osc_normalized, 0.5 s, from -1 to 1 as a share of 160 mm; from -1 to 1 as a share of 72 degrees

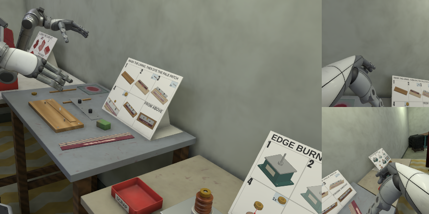R 387 -529 307, 70 37 -61, 47 -88 1, 94, tips 9 -10 133, 22 112 135, 5 88 132, -12 95 132. L 639 111 347, 41 -73 -56, -91 -31 -26, 104, tips 9 10 133, 25 -112 135, 7 -113 135, -11 -113 131. Camera 199 -1450 558, 51 79 -34, 86 -51 9

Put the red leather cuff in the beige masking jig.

[0.000, 0.000, 0.000, 0.000, 0.000, 0.000, -0.42, 0.000, 0.000, 0.000, -0.013, 0.000, -0.007, 0.011, -0.118, -0.241, 0.008, -0.160, -0.327, 0.000, 0.000, 0.000, 0.000, 0.000, 0.000, -1.00, 0.000, 0.000, 0.000, 0.000, 0.000, 0.000, 0.000, 0.000, 0.000, 0.000, 0.000, 0.000]
